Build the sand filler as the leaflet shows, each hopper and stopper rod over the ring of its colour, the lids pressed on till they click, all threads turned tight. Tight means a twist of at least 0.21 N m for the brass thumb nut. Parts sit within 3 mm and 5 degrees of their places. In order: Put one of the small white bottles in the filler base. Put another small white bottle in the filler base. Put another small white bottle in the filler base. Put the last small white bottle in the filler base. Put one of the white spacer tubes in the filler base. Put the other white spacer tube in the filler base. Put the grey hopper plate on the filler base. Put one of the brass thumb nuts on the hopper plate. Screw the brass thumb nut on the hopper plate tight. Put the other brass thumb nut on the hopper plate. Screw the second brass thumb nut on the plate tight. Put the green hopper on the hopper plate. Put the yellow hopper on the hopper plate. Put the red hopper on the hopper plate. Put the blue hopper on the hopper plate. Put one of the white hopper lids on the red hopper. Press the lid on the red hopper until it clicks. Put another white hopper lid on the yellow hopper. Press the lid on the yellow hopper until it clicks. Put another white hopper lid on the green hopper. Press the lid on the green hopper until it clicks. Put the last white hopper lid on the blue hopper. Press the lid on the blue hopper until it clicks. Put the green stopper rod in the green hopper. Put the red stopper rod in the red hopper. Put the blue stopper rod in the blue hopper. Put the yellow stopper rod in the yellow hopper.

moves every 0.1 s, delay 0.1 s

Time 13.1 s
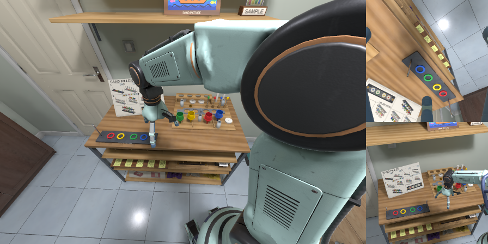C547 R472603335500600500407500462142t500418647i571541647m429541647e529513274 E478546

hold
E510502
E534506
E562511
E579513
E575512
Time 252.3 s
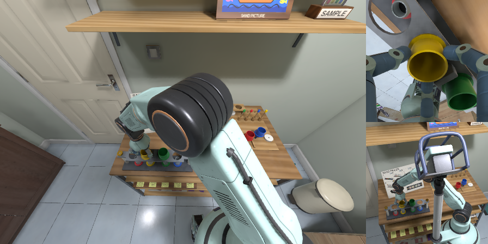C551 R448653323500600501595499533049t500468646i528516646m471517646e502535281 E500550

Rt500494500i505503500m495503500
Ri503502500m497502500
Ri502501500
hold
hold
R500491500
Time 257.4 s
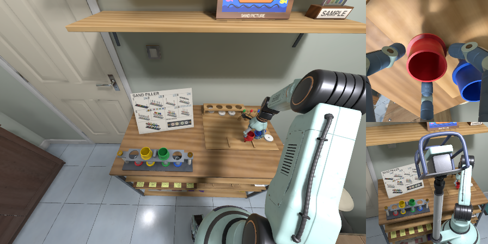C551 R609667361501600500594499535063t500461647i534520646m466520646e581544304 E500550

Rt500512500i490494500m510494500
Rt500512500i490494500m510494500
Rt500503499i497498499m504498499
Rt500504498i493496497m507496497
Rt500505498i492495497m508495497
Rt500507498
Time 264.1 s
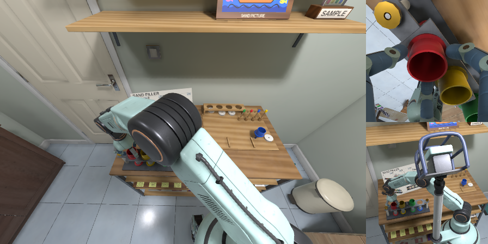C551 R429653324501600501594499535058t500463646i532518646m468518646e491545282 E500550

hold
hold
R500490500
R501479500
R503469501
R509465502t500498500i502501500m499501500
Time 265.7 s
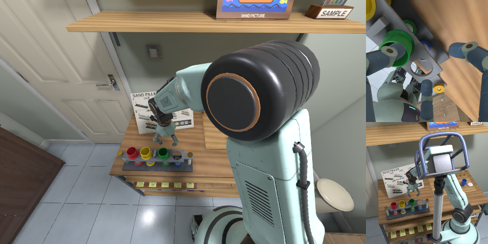C551 R482642335501600501592499538064t500460646i535520646m465520646e521524280 E500550

R564507515500498500500
R563506514
R563506514500499499500
R563506514500499499500
R564506515500498499500
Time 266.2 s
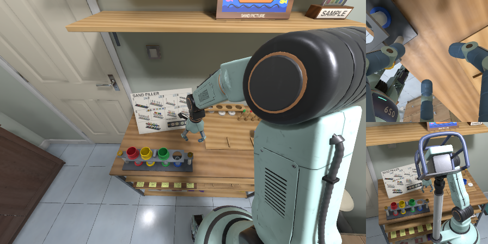C551 R517645343500600501591500541064t500460646i535520646m465520646e536521283 E500550

R564506515
R562506514500499499500
R563506515500499499500
R563506515500498499500
R564506515
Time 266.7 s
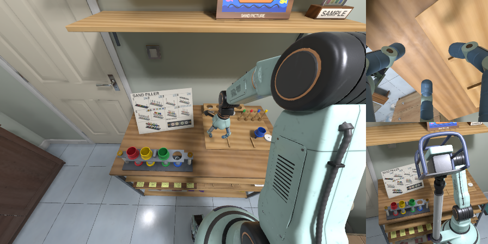C551 R552648351500600500590500543064t500460646i535520646m465520646e550523288 E500550

R564506515500499499500
R563506515500499499500
R563507515500498500500
R564507515
R563506515501499499500
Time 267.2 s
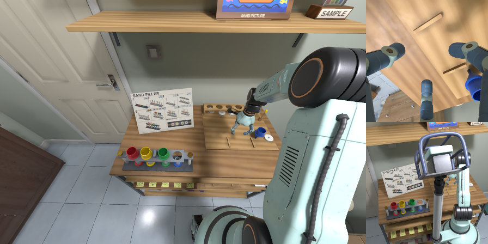C551 R587652359499600500589501546064t500460646i535520646m465520646e566530295 E500550

R562506515501499499500
R562506515500498499500
R561506514
R555506512
R544506510501499499500
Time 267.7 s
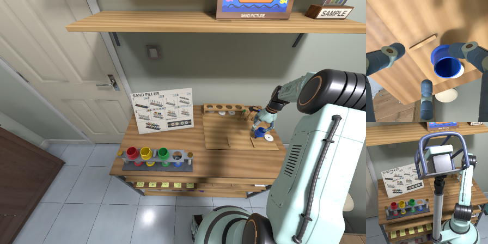C551 R621655366500600499588501548064t500460646i535520646m465520646e583543302 E500550

R527510507
R512513503
R504509501
R500503501500500500500
hold
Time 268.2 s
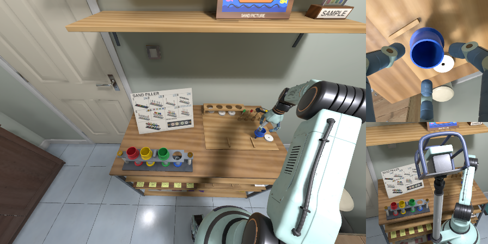C551 R631660369500600500587500549064t500460646i535520646m465520646e591552305 E500550

hold
R500508500
R500515500
R500518500
R500515500
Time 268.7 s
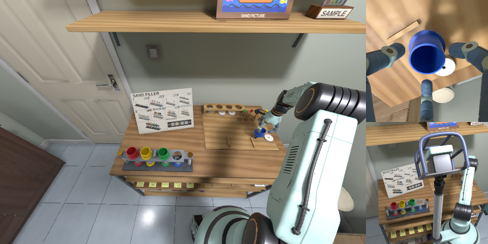C551 R631664369500600500587500549064t500460646i535520646m465520646e592554306 E500550

R499509500
hold
R500500500
Rt500505500i495497500m505497500
Rt500512500i490494500m510494500
Ri490494500m510494500
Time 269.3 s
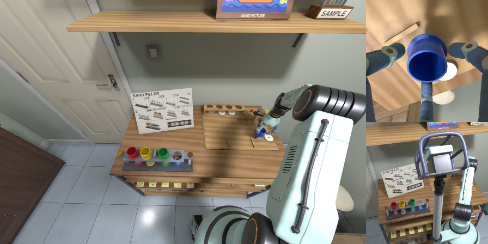C551 R631667369500600500587500549062t500461646i534519646m466519646e592556307 E500550

Rt500502500i497499500m503499500
Rt500503499i494497498m506497498
Rt500505498i492495497m509495497
Rt500506498m508496497
Rt500507498i491495497m509495497
hold
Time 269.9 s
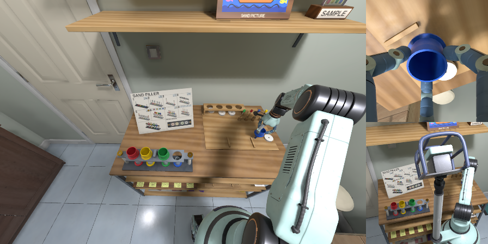C551 R631667369500600500587500549047t500469646i527515646m473515646e592556307 E500550

hold
R500489500
R498477499
R492469497
R482469494
R467474489
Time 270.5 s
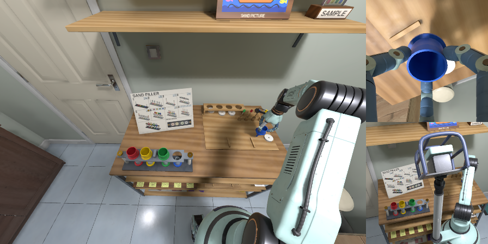C551 R629659368500600500587500549047t500469646i527516646m473515646e590551304 E500550

R453482484
R443487481
R440488479
R440488479
R440488480
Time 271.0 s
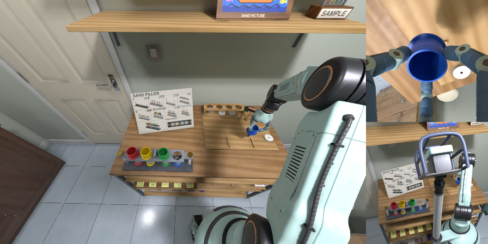C551 R604649360501600501587499549047t500469646i527516646m473515646e575533296 E500550

R438488480
R438487479
R438488479
R440488480
R440488480
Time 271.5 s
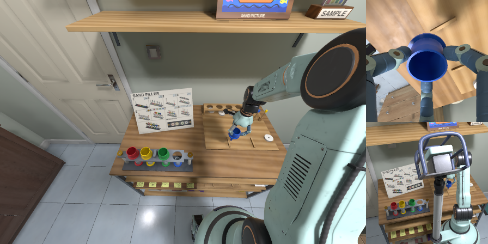C551 R571642349501600501587499549047t500469646i527516646m473515646e559521284 E500550

R440488480
R438488480
R439488480
R439487480
R438487480
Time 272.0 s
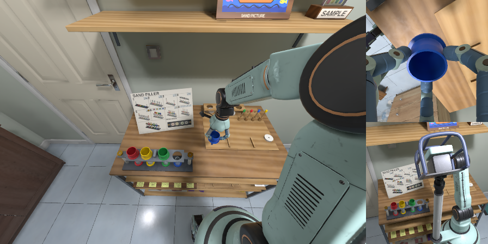C551 R538636337501600501587499549047t500469646i527516646m473515646e547515272 E500550

R439488481
R439488480
R441488481i492494497
R445490483
R456498487
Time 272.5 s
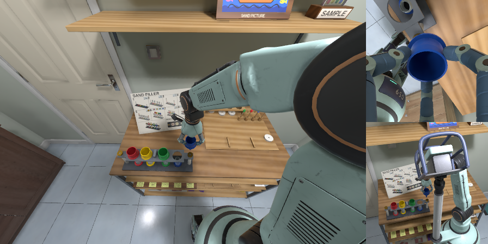C551 R505629326501600501587499549047t500469646i527515646m473515646e538513265 E500550

R468508491
R482516495
R493519499
R498513500
R500505500500500500500
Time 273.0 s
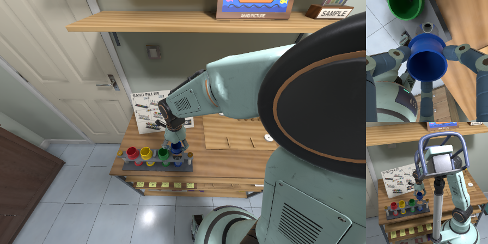C551 R490633322500600500587500549047t500469646i527515646m473515646e531515268 E500550

R500500500
hold
R500500500
R501506501
R501512501500500501500
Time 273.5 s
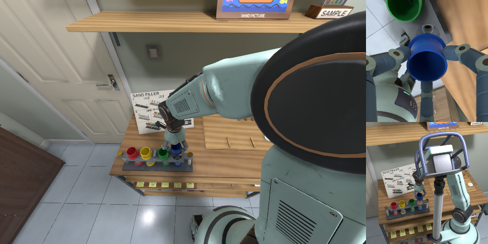C551 R490635322500600500587500549047t500469646i527515646m473515646e531515269 E500550

R501518500
R500521500
R500525500
R500527500
R500523500
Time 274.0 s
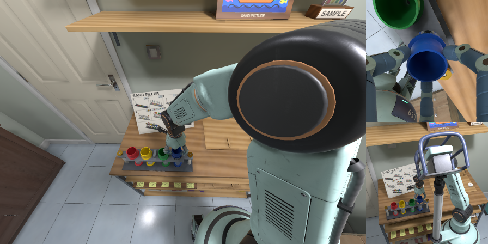C551 R490646322499600500587500549047t500469646i527515646m473515646e527518274 E500550

R500517500m508494497
R501509500
hold
R500500500
hold
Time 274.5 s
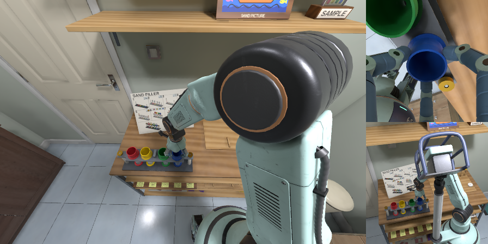C551 R490653322499600500587500549046t500469646i527515646m473515646e525522278 E500550

Rt500505498i494497498m506496498
Rt500502500i498499500m502499500
Rt500499500i501500500m499501500
Rt500497500i503501500m497502500
Rt500495500i505502500m496502500
Rt500494500i505503500m495503500
Rt500496500
Rm498502500
hold
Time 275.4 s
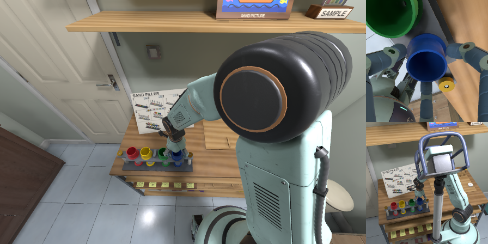C551 R490653322499600500587500549059t500462646i533518646m467518647e525522278 E500550

Ri500501500
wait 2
R500490500
R501480500
R502471500
R506468502t500495500i504502500m496503500
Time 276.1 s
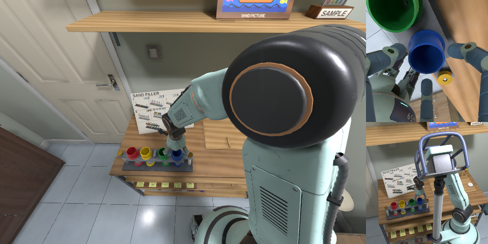C551 R491647322499600500587500549061t500461646i533519646m467519647e526520276 E500550

R516477505
R527490508t500496500
R540503511499501499500i502501500
R550511515
R556515516500501500500
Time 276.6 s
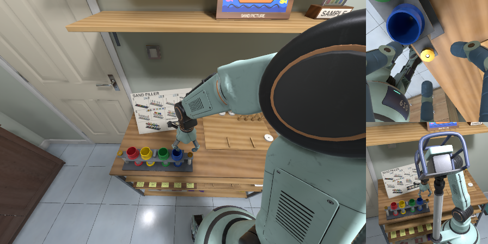C551 R505640326499600500588501548070t500457646i537521646m463521647e534516271 E500550

R558516517501502500500
R559516517
R559516517500501499500
R559517517500501499500
R559516517500501499500
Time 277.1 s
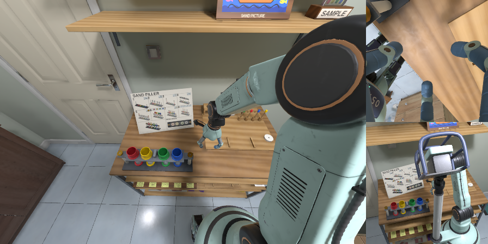C551 R537649335499600500589501546070t500457646i537521646m463522647e545518279 E500550

R559516517501501499500
R559516518501501499500
R559516518500501499500
R559516517500501499500
R558516517500502499500
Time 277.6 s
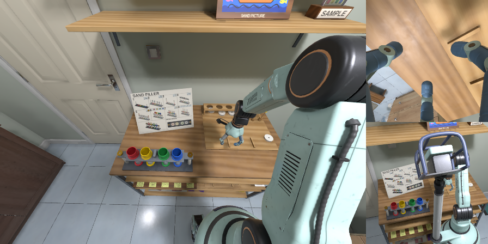C551 R569657344499600499590501544070t500457646i537521646m463522647e558525290 E500550

R559517518
R559517518501501499500
R558516517501501499500
R558515517
R558516517500501499500
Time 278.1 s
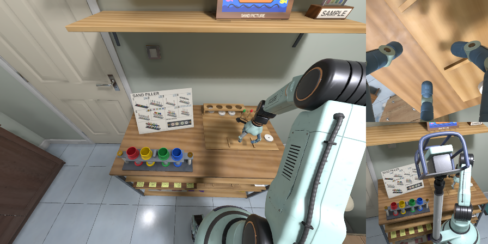C551 R601666353499600500591501542070t500457646i537521646m463522647e575537299 E500550

R559516518500502499500
R558516518
R559516518501501499500
R558516517501501499500
R554515516
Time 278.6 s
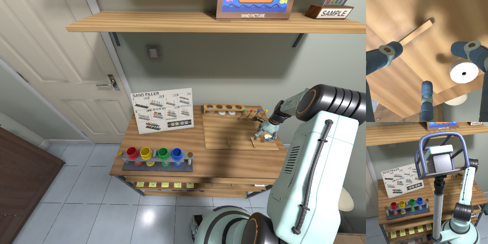C551 R633675362499600499592501540070t500457646i537521646m463522647e593555305 E500550

R548513515500501499500
R537510512
R525507507501501499500
R512503504
hold
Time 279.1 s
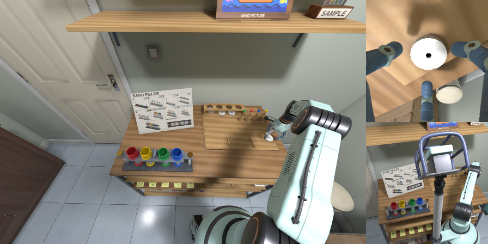C551 R653680368499600500593501538070t500457646i537521646m463522647e605576307 E500550

hold
hold
R500508499
R501516498
R501518499
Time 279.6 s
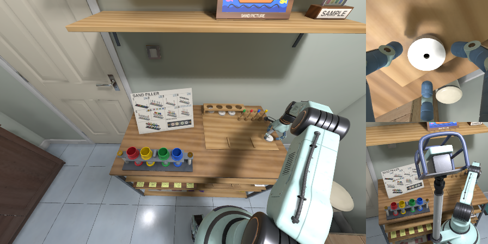C551 R654683368500600500593500538070t500457646i537521646m463522647e606578308 E500550

R500515500
R499509500
hold
R500501500
Rt500506500i495497500m505497500
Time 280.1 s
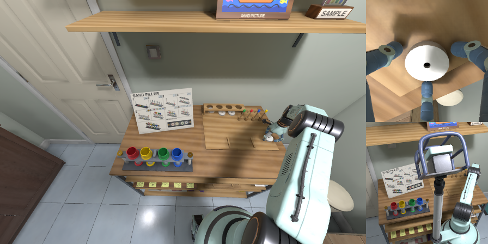C551 R654688368500600500593500538070t500457646i537521646m463522647e607582308 E500550

Rt500512500i490494500m510494500
Rt500512500i490494500m510494500
Rt500502499i497498499m503498499
Rt500504499i493496498m507496498
R500500500
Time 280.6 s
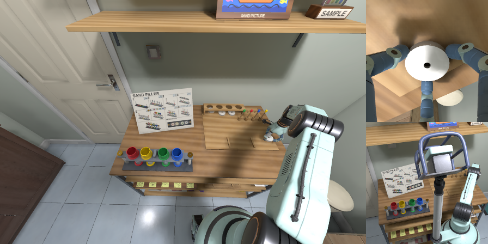C551 R654688368500600500593500538055t500465647i531518647m469518647e607582308 E500550

Rt500506498
hold
hold
R497493499t500505499
R492486497
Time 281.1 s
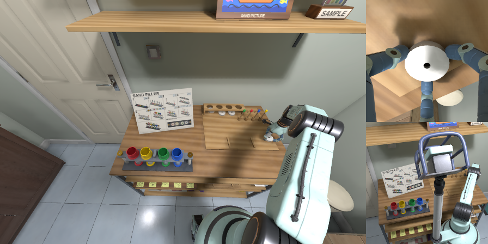C551 R654688367500600500593500538054t500465646i530517646m470518646e607582308 E500550

R480483493
R467484488
R454481484
R445478480
R442477479
